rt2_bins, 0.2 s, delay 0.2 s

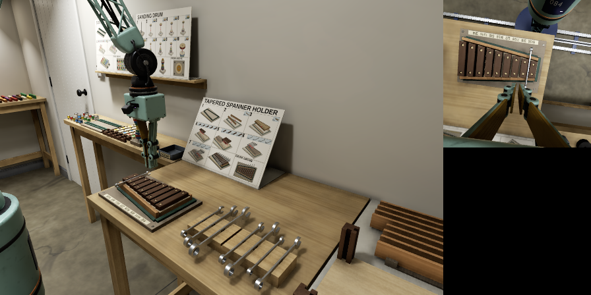R 523 -140 99, 0 0 -100, -1 100 0, 8. Base. Camera 12 -930 481, 70 62 -34, 66 -75 -1

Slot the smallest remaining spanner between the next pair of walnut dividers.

0 129 90 128 128 128 128 233 128 128 128
